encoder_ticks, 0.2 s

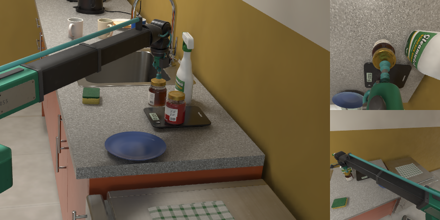R joints -85 93 234 253 0 -88 109, 131 979 111, 1 8 -100, 41 91 8, 0. Torso joints 658. Camera 1084 -751 831, -43 81 -40, 87 49 7
1078,3110,234,253,2048,1042,3290,0,658

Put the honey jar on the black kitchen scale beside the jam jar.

1079,3103,242,261,2051,995,3290,0,658
